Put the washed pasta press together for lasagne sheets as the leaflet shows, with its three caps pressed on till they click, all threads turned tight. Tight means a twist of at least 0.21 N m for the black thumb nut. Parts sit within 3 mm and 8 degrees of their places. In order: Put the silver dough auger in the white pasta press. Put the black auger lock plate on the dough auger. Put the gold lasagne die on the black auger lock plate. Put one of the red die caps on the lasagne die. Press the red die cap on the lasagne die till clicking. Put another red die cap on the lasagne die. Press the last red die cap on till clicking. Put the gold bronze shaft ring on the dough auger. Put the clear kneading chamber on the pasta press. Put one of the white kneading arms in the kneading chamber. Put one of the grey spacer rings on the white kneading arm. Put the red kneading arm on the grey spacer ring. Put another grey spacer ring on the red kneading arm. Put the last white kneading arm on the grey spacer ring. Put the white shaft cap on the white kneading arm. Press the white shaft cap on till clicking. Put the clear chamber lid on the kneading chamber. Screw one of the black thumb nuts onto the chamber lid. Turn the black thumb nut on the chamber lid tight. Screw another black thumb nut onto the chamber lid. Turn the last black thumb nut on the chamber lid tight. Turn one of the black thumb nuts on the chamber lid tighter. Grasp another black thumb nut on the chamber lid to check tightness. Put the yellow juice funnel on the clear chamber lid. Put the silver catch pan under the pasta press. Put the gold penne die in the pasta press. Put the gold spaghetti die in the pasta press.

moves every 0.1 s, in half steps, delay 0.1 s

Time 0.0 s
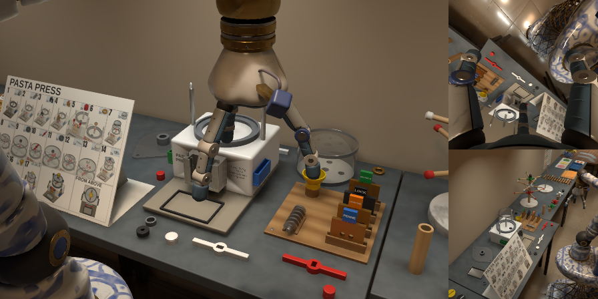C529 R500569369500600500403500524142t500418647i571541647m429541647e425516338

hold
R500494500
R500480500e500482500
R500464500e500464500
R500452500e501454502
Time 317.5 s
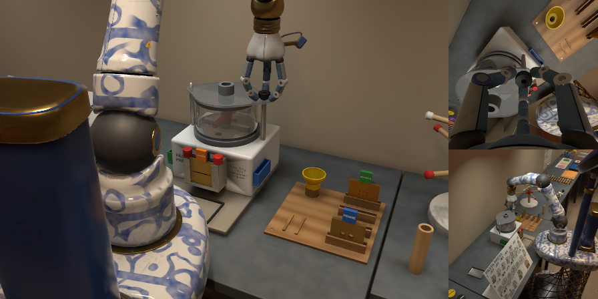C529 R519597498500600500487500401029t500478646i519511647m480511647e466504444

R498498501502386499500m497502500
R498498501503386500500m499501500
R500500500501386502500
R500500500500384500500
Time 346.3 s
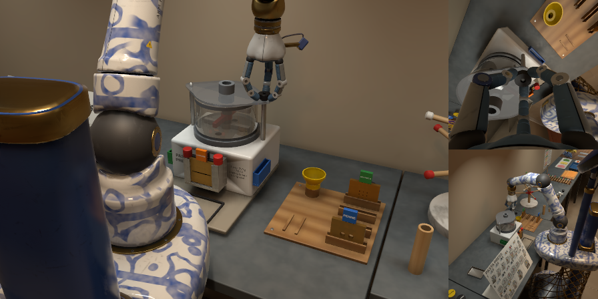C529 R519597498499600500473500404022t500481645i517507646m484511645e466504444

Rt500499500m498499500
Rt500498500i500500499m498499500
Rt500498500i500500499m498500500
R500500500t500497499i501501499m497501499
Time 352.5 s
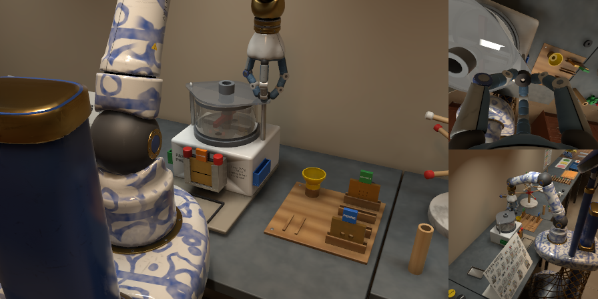C529 R519597498500600500576500435022t500481645i509516645m484510646e469503441

R498498504500526500500
R498498504500526500500
R498498504500520500500t500528483i472481478
hold
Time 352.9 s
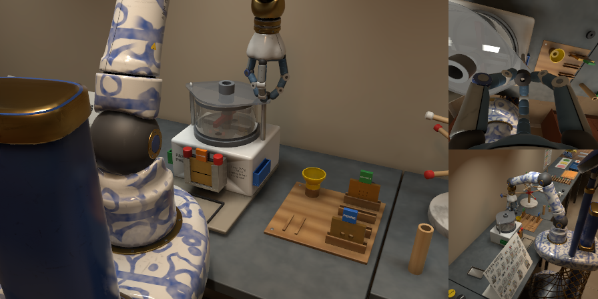C529 R519597497500600500566500425021t500480646i511514645m485510646e469503441

hold
Rt500521489i479486486m524480480
Rt500506497i493496497m506493496
Rt500499500i499500500m499500500
Rt500498500i500500499m498499500
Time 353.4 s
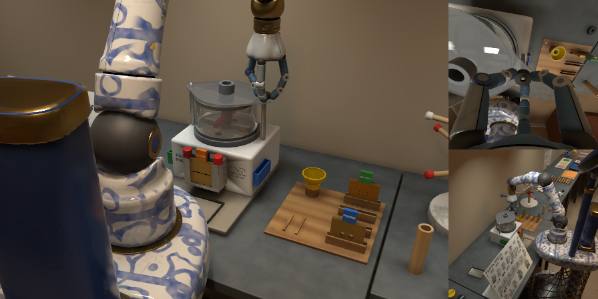C529 R519597497500600500564500423023t500480646i513515646m486512646e469503441

Rt500498500i501500500m498499500
Rt500498500i502500500m499498499
Rt500496500i506501500m495500499
R498500501500508500500i508500500m494499499
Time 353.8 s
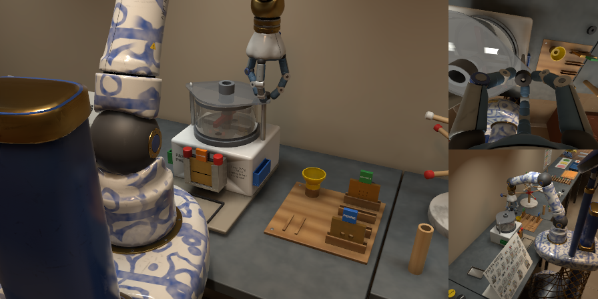C529 R519596498500600500563500423030t500476646i516516646m482514646e469503441

R500500500500544500500t500498501i507498501m494499500
R502500499500574500500t500501501i500495501m500497501
R500500500500558500500t500504501m503498501
R500500500t500505500i496496500m504498500
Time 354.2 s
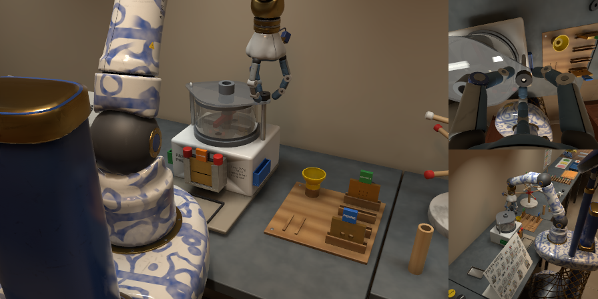C529 R519597498500600500531500405032t500476647i520512647m478512647e467503442

Rt500506500i495497500m505498500
R502500499500500500500t500506500i499499500m505497500
Rt500505500m501500500
R500500500t500510495i485491493m514492493
Rt500519489i473485483m525486483
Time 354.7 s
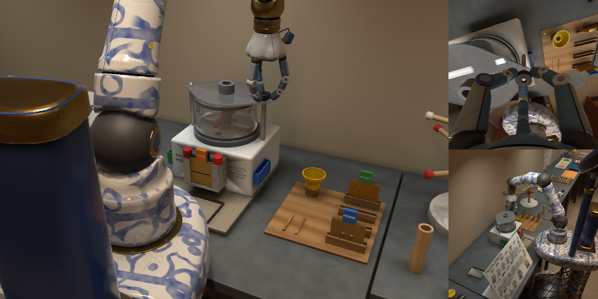C529 R519597498500600500529500404025t500481648i519511647m481511647e467503442

Rt500523486i469483478m530483479
R499498498500492500500t500519489i474486483m526485483
R499498498500484500500
R499498498500480500500t500520489i473485482m528485482
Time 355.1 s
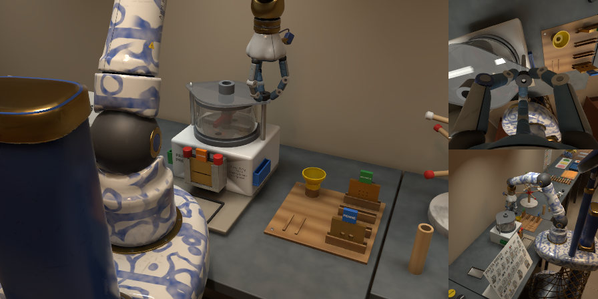C529 R519597498500600500531500405022t500483646i516509646m482510646e467503442

R499498498500478500500t500523486i471483478m531484478
R499498498500478500500t500526484i468481475m535483474
R499498498500478500500t500527483i468480474m537483473
R499496498500480500500
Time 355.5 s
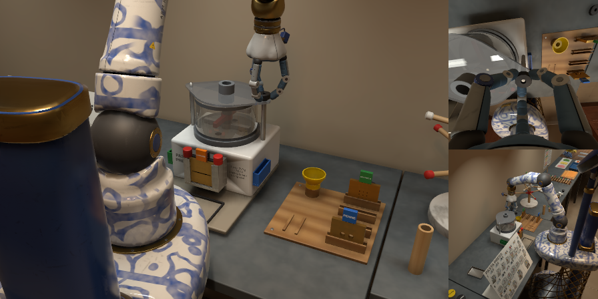C529 R519597498500600500545500410021t500483646i514510646m481508646e468503442

R496496498500484500500i470479475m538485473
R496498498500490500500
Ri471477476m539487473
hold
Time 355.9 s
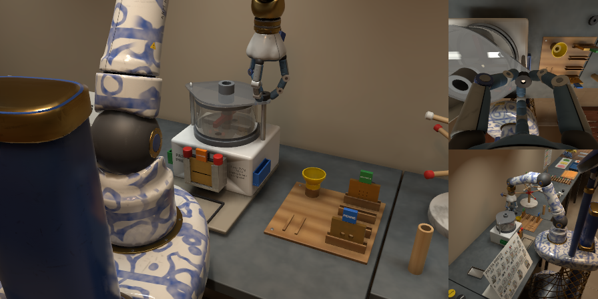C529 R519597498500600500554500416021t500483646i513512646m480507646e468503442

Ri472476475
R498496497500496500500
R498496497500484500500m540488473
R498498497500474500500
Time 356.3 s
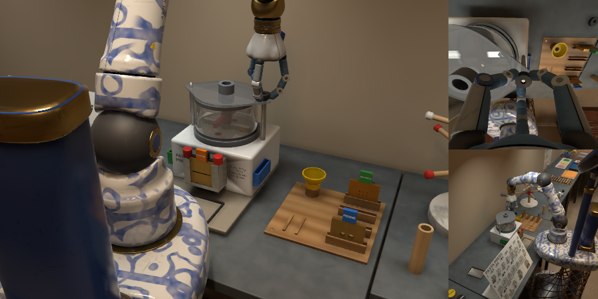C529 R519597498500600500555500417021t500483646i513511646m480507646e468503442

R498498497500478500500
Rt499526484i472473475m540489472
hold
Rt499526484i472472474m540491473
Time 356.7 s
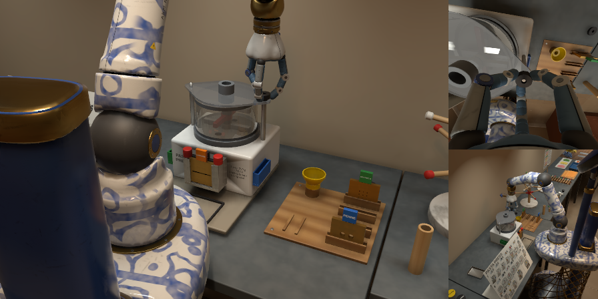C529 R519597498500600500564500423021t500483646i514513646m481506646e469503442

R500498500500496500500
R500498500500486500500t499526484i472471473m540492473
R502498499500476500500
R502496499500480500500t499526484i473470473m541493473
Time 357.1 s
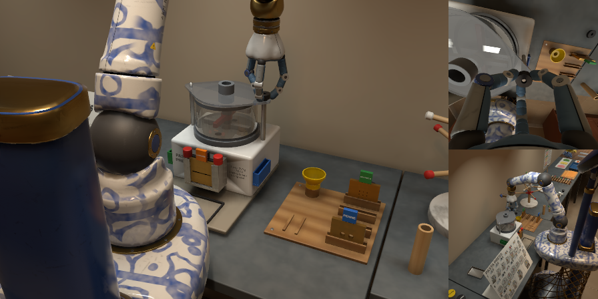C529 R518597498500600500569500427021t500483645i514513646m481505646e469503442

hold
Rt499526484i474468473m541496473
hold
R500498500500496500500
R500498500500484500500t499526484i474467472m542497473
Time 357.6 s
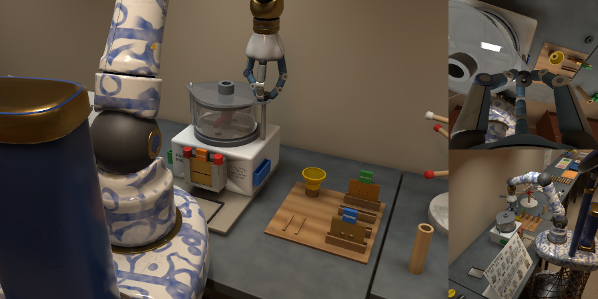C529 R518597498500600500573500431021t500483645i514513646m481505646e469503441

R502496499500474500500t499526484m542498473
R503496500500478500500t498526484i475466472
Rt498526484i475465472m542499473
Rt498526484
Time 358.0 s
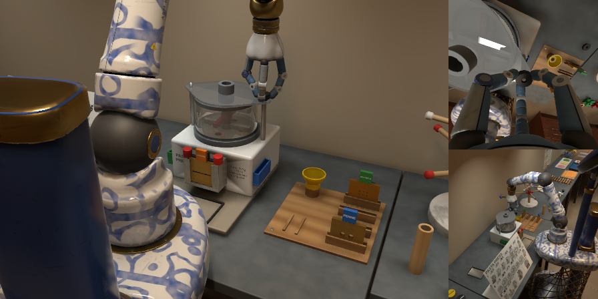C529 R518597498501600500580499441021t500483645i515513646m482505646e469503441

Rt498526484m542500473
R501498502501496502500t498526484
R501498502501484502500t498526484i475465471
R501498502500472500500t498526484i475464471m542501473
R502498503500464500500t498526484
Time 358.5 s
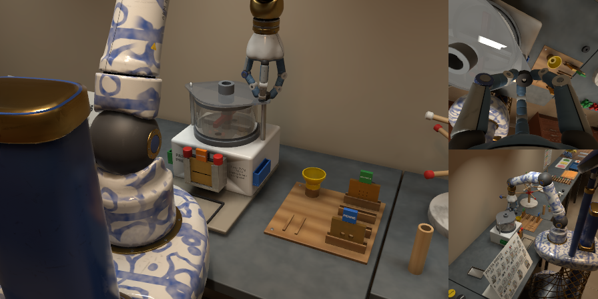C529 R518597498500600500583500444021t500483645i516512646m483506646e469503441

R504496505500460500500t498525484i471468471
R506496508500456500500t499525484i465478472m534492475
R509494508502452499500i467503482m517469480
R511494511504446499500t500521488i475509490m512467483
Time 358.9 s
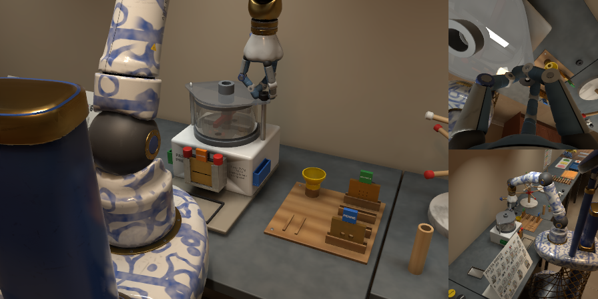C529 R517597496499600499596500472022t500488643i511482635m503524639e470502440

R510494513504442499500t500521487i475509489
R508494514502436499500m514469482
R507496515502430499500i474508487
R504496515502422499500
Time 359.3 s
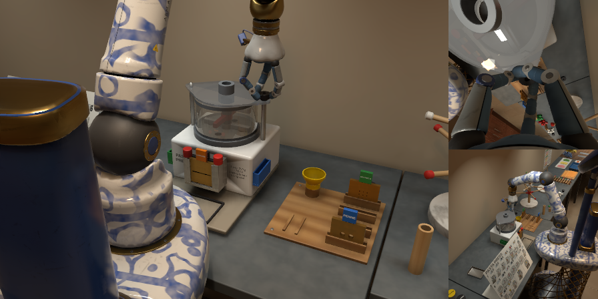C529 R518597496499600499599501514021t500487644i511483637m501522641e472502439

R502496516502420499500
R501496517502448499500
R499496516503478500500
hold
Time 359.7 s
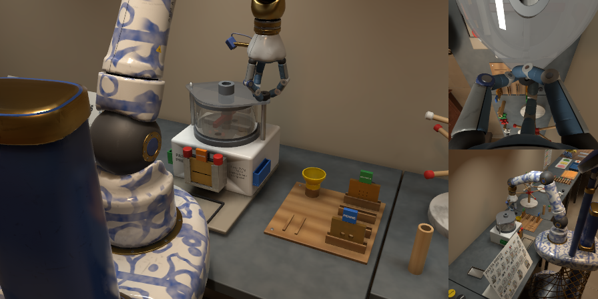C529 R519597496500600499583501555021t500487644i511483637m501521641e473502438

hold
Rt500517490i480504490m514477485
Rt500506497i494501497m505493496
Rt500499500i501500500m499500500
Rt500499500i501501500m499500500
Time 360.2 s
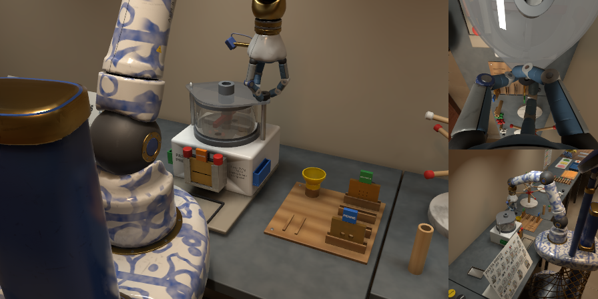C529 R519597496499600499583501556022t500486644i511483637m501522641e473502438

R495498514502500499500t500500499i501502500m500501499
Rt500501498i501502500m500501499
Rt500497499i506507503m494500501
Rt500489500i512519507m484499504
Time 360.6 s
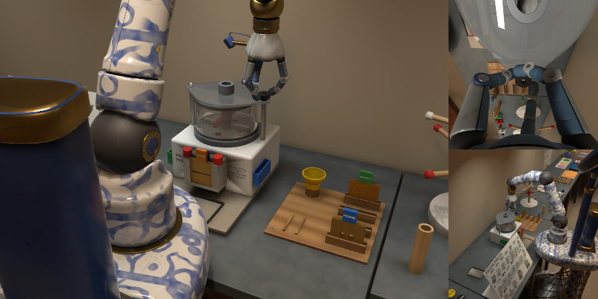C529 R518597498500600500583500556026t500480646i513484637m498523641e473502438

Rt500487500i513519507m483499504
Rt500491501i509518506m485496503
Rt500499501i504513503m490495502
Ri501510502m493495501
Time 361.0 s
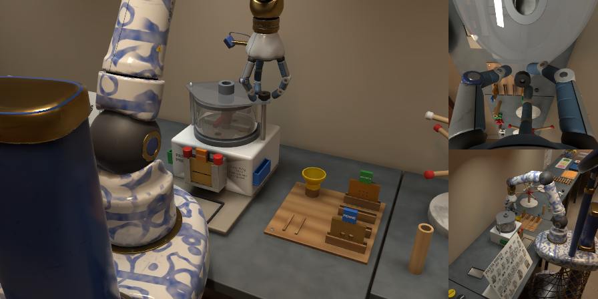C529 R518597498500600500583500556041t500468646i525504644m481521645e473502438

Ri500506501m496497501
hold
Ri500502500
hold
R502500499
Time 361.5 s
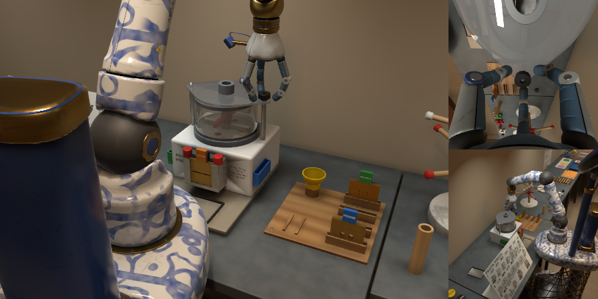C529 R518597498500600500583500556044t500470646i526514646m474516647e473502438

hold
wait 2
Rt500504500i497498500m504497500
hold
R500500500t500504500i496498500m504497500
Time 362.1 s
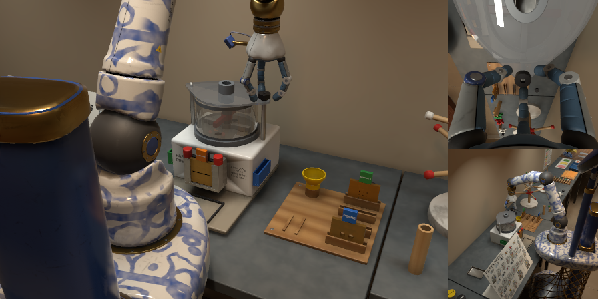C529 R518597498500600500583500556042t500471646i525515646m475515647e473502438

Rt500504500i496498500m504497500
Rt500504500m504497500
Rt500504500i496498500m505497500
Rt500504500i497498500m500500499
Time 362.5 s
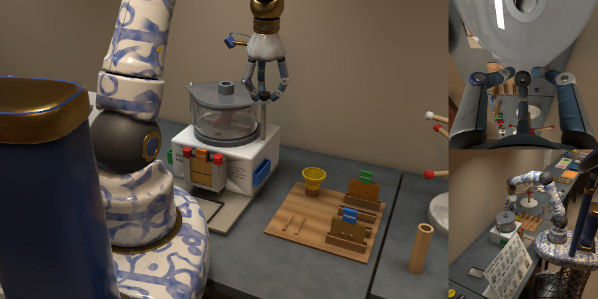C529 R518597498500600500583500556030t500477646i520512646m480511647e473502438

Rt500504500i497498500m500500499
Rt500499500i496498500
R500500500500492500500
R500500500500454500500t500502500i499500500
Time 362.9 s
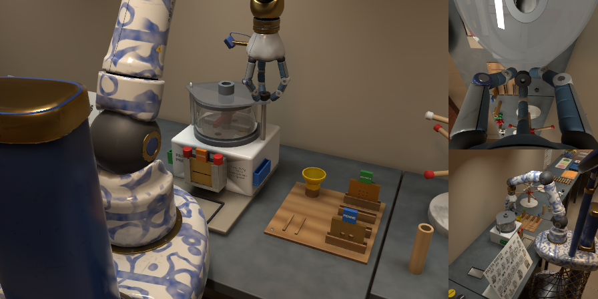C529 R518597498500600500583500556027t500479647i517510646m480512647e473502438

R499500498500412500500t500507498i495497497m507496497
R499500498500390500500t500510496i491494495m511494495
R500500497501386502500t500511495i488490493m514493494
R502498499501384502500m513493494
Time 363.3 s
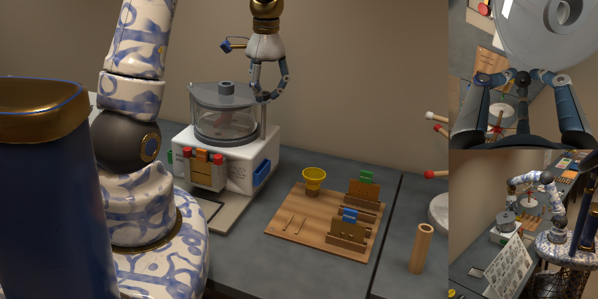C529 R518597498500600500544500590024t500480646i515511646m481511646e474502437

R502498499500386500500
R500498500502384499500
R500498500502384499500
R502498499501384502500
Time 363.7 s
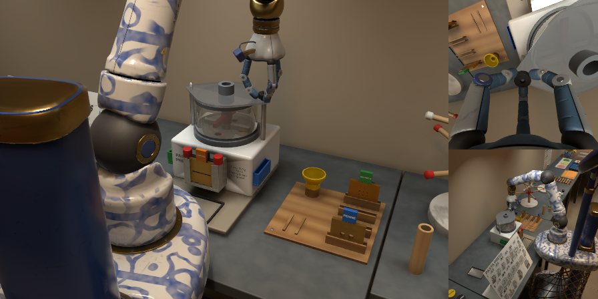C529 R518597498500600500453500588023t500480646i515511646m482510646e477502435

R503498500500386500500
R501498502500384500500
R501498502500386500500
R501500502501386502500
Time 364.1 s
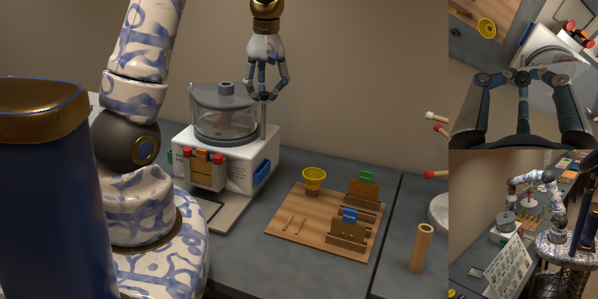C529 R518597497500600500403500525023t500480646i515510646m483511645e480503433

R501500502501384502500e520504487
R501498502501384502500t500511495i489490493m510493495
R501498502502392499500
R501500502502430499500
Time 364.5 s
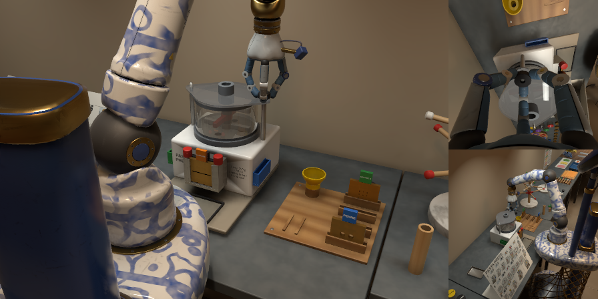C529 R519597497500600500416499445023t500481646i516510646m483511646e483503431

hold
Rt500509497i491491495m509494496
Rt500510496i490490494m510493495
Rt500508497i491492495m508494496
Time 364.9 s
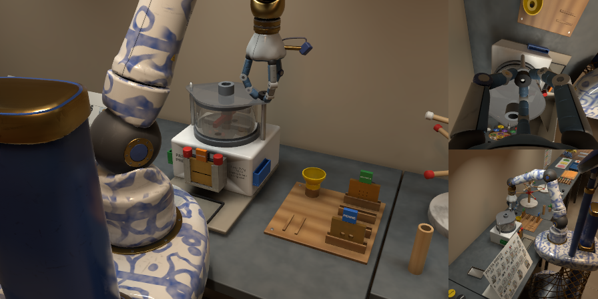C529 R519597497500600500430500429024t500480646i516511646m482511646e484503431

R500500503500500500500t500503499i497497499m503498499
Rt500499500i501500500m499500500
Rt500499500i501500500m499500500
R500500500500510500500t500498500i501500500m498501500
R500500500500550500500t500497500i502500500m498501500
R500500500500594500500t500496499i503501499m497502499
R500500500500618500500
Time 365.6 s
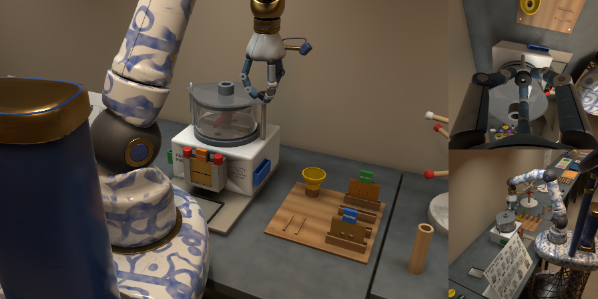C529 R519597498500600500421500439029t500478647i518512647m480513646e483503431

R499500498500622500500t500498500i503502500m499500500
R497500500498624501500m499500501
R497500500498622501500t500499501i502500501
R500500500500620500500m499500501
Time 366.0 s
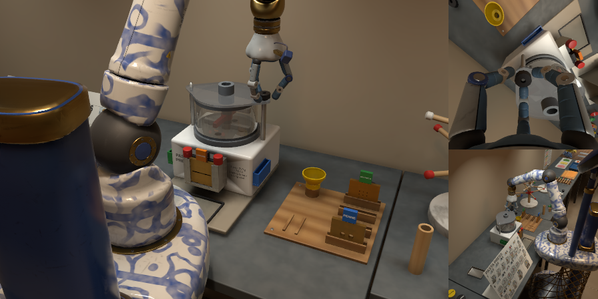C529 R518597498500600500405500532035t500474646i521513646m478514646e479503433

R500500500499622498500i501500500
R500500500497622500500
R498500501500622500500
R500500500500622500500
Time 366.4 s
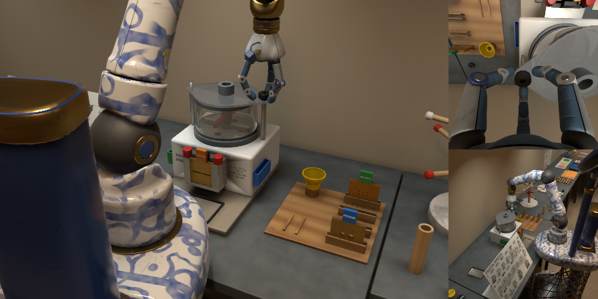C529 R518597498500600500465500594036t500474647i522513646m477514647e476502435

R500498500500622500500
R501500502500622500500
R500500500500622500500
R500500500498622501500
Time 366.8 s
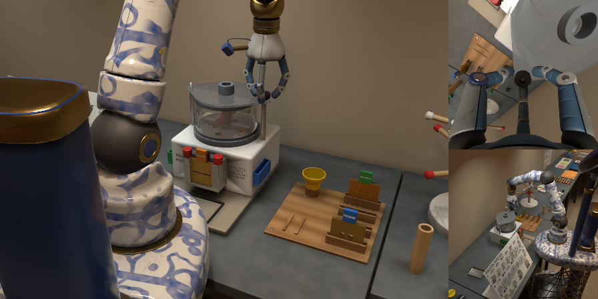C529 R518597498500600500541500591036t500474647i522513646m477514647e475502437

R501500502498622501500
R501500502499622498500
R500500500499622498500
R500500500500622500500
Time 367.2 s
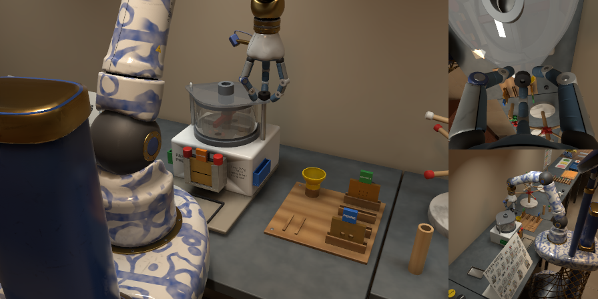C529 R519597498500600500597500526036t500474647i522513646m477514647e472503439

R502500499500622500500
R502500499500622500500
R500500500499622498500
R500500500497622500500
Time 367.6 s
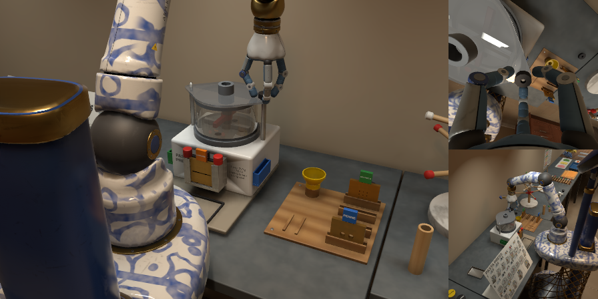C529 R519597498500600500581500442036t500474647i522513646m477514647e469503441

R500500500498622501500t500503500i498499500m503498500
R502500499500622500500t500505500i496498500m504497500
R502500499499614498500t500505500m504497500
R500500500499574498500t500505500i496498500m505497500
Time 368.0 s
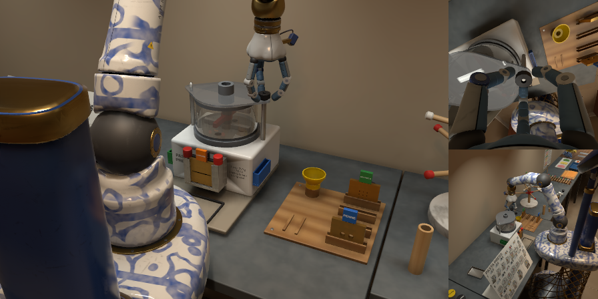C529 R519597498500600500507500400032t500477647i521512646m479512647e467504443

R500500500500528500500t500505500i496497500m500499500
Rt500500499
R502502499500492500500t500504498i496497498m506496497
R500502500500450500500t500508496i492495495m512493494
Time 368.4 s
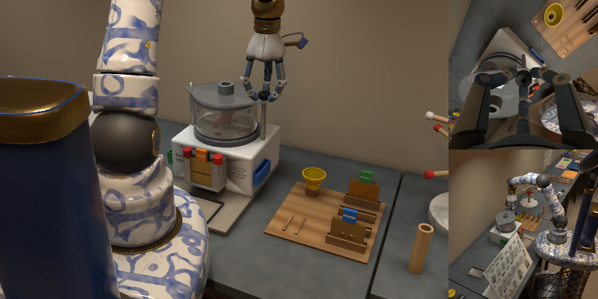C529 R519597498500600500474500403026t500480647i518511647m480511647e465504444

R500500500500406500500t500509497i492495496m512494495
R501500502500382500500t500509496i490494495m512494494
R501500502502378499500t500510496i489493495m514494494
R500500500503378500500t500511496i488492494m515493493
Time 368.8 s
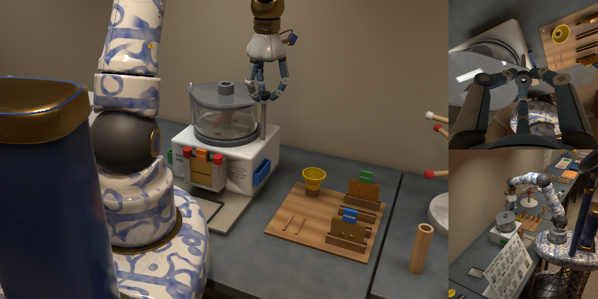C529 R519597498500600500540500408024t500481646i517511646m482510646e468503442

R500498500501378502500t500510496m516494493
R501498502500376500500
R501500502502378499500
R500500500503378500500
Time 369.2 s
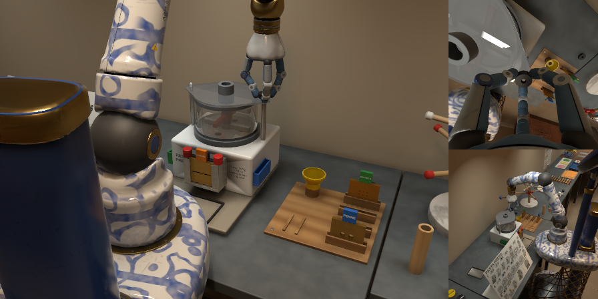C529 R518597498500600500596500473023t500481646i517511646m482510646e471503440

R501498502501378502500
R500498503500378500500
R498498501500378500500
R498498501500378500500
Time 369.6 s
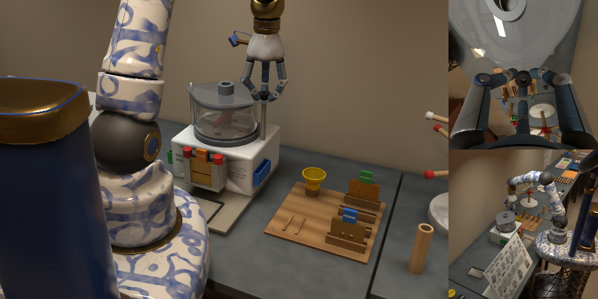C529 R518597498500600500582500557023t500481646i517510646m482510646e473502438

R500498503501376502500
R498498501501378502500
R498498501501378502500
R498498501503378500500
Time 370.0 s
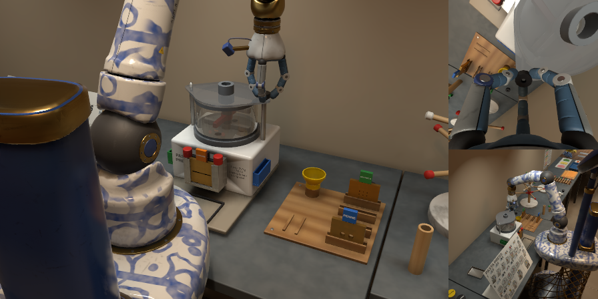C529 R519597497500600500519500598023t500481646i517510646m482510646e475502436

R498498501503378500500m516495493
R498498501500378500500
R498498501500378500500
R497498500500378500500e519500488
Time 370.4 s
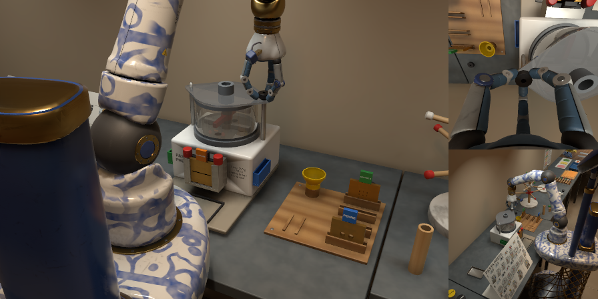C529 R519597498500600500428500569023t500481646i517510646m483510646e478503434

R497498500500376500500
R499500498501378502500
R499498498501378502500
R499498498500378500500
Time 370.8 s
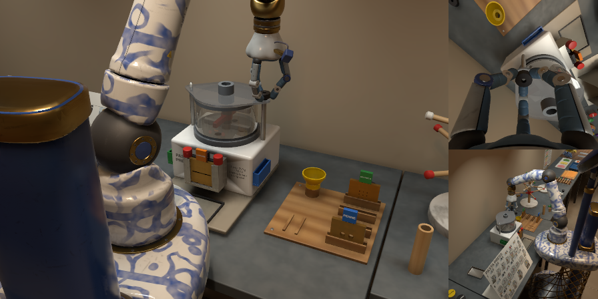C529 R519597498500600500400500498023t500481646i517510646m483510646e481503432

R500498500500386500500
R500498500500426500500
hold
hold
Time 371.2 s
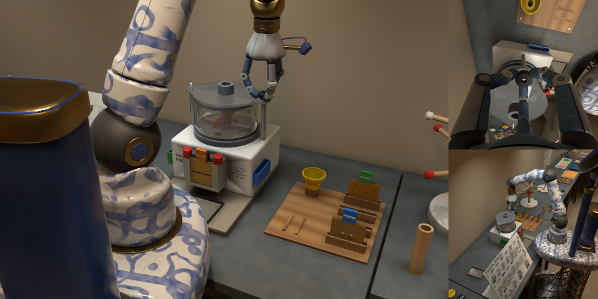C529 R519597498500600500429500429023t500481646i517510646m483510646e484503431

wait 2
Rt500508497i490494495m511496496
R500498497500498500500t500503499i497498499m504499499
Rt500499500i501500500m499500500
R500500497500508500500t500499500i501501500m499500500
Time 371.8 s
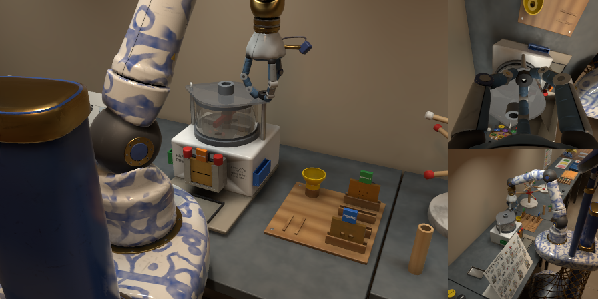C529 R519597498500600500430500429025t500481647i518511647m482511647e484503431

R499500498500550500500t500498500i502501500m499501500
R500500500500596500500i502501500m499501500
R500500500500618500500t500495499i504502500m497502499
R499500498500622500500
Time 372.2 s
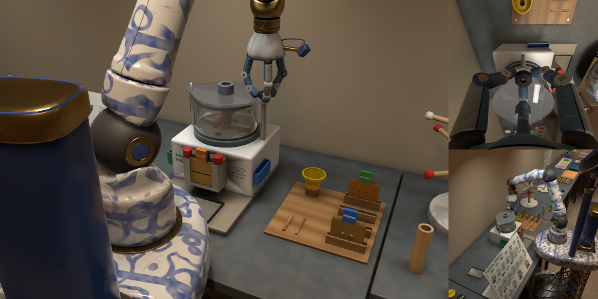C529 R519597498500600500410500457029t500478647i520511647m480511647e482503431

R497500500498622501500
R498500501498622501500t500499500
R500500500500622500500
R500500500499622498500
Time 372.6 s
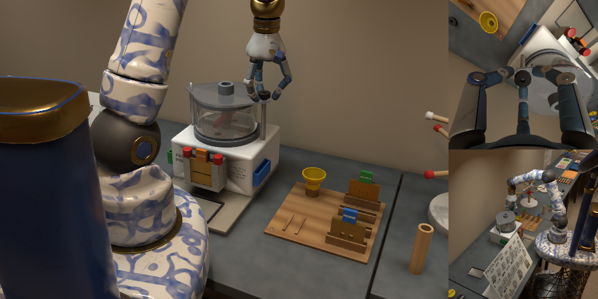C529 R518597498500600500409500542036t500474646i523513647m478513646e479502434

R499498498499622498500
R498498501500622500500
R500500500500622500500
R501500502498622501500
